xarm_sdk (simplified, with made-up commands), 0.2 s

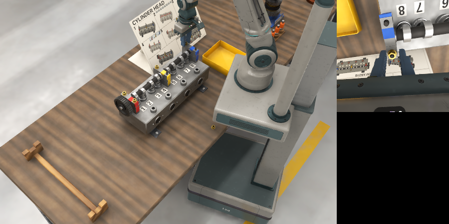R 401 -95 201, -1 0 -100, 40 92 0, 23. Base. Camera 26 1101 1312, 22 -57 -80, -93 -36 0
arm.set_servo_cartesian([400.9, -95.4, 201.4, -179.8, -0.3, 156.6])
arm.set_gripper_position(181)
base.move(0.0, 0.0, 0.0)

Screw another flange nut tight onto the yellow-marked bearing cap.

arm.set_servo_cartesian([401.1, -96.2, 203.3, -179.9, -0.3, 156.7])
base.move(0.1, 0.0, 0.0)
